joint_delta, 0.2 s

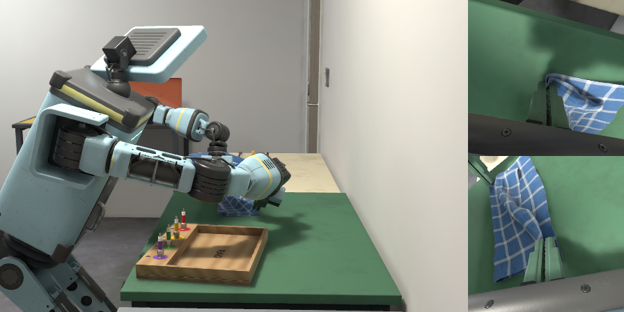R joints 104 2 -88 62 -61 55 -37, 513 171 30, -24 72 -65, 94 1 -34, 2. L joints 97 91 -81 118 -76 70 -68, 370 403 22, -1 -35 -94, 100 0 -1, 2. Torso joints 386. Base. Camera 506 -1806 557, -3 98 -18, 100 3 0

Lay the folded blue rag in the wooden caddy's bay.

R501498500495502504501518 L500500500500500501500498
